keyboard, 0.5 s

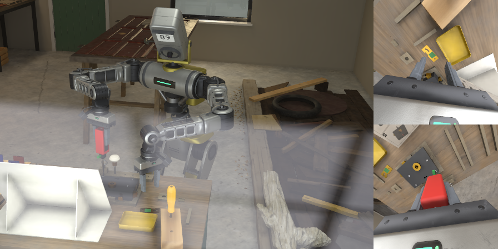R -316 811 1703, 0 100 0, -87 0 49, 42. L -107 897 1503, 0 100 0, -80 0 -60, 48. Base. Camera 1027, 1 39 92, 100 -3 0

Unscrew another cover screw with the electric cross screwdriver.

R> d1 f10 x10
